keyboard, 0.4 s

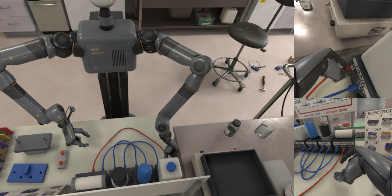R -280 984 470, 67 74 4, 5 1 -100, 19, tips 26 20 124, 26 72 125, 6 40 65, -13 38 59. L 175 1029 390, -28 73 -62, -89 -45 -13, 0, tips 26 -35 123, 25 -63 126, 6 -40 65, -13 -38 59. Base. Camera 1937, 5 78 62, 100 -6 0

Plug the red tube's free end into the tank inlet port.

L> d1 w1 z16 thumb 0 5 0 index 1 -2 -1
